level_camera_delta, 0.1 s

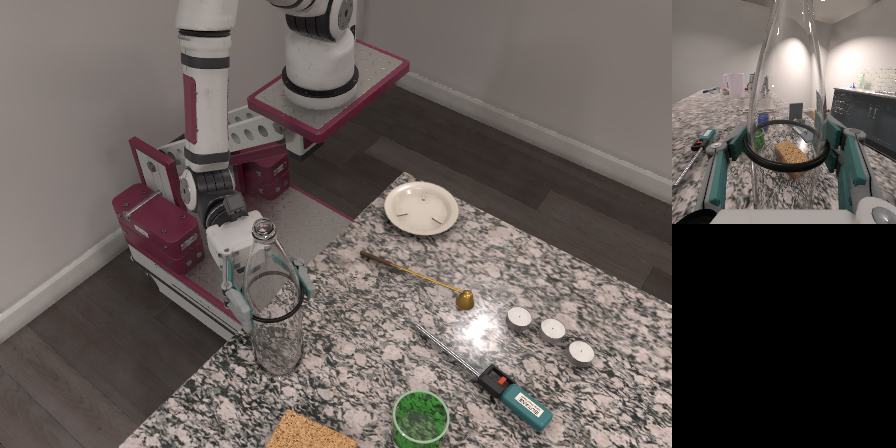R -77 676 484, 50 1 -87, -87 -3 -50, 80. Camera 1752, 0 74 68, 100 0 0

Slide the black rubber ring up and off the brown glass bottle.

R500501500499500501489
